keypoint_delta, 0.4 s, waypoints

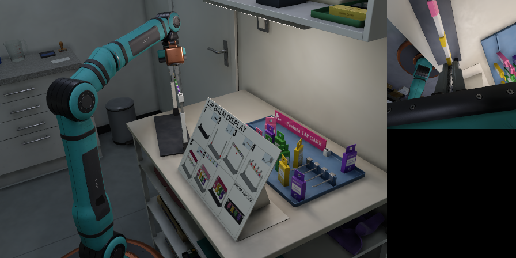R -122 549 1421, 4 98 -20, 99 0 17, 5. Base. Camera 809, -4 49 87, 100 8 0

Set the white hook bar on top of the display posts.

R500515500506500502496500500 B500500500
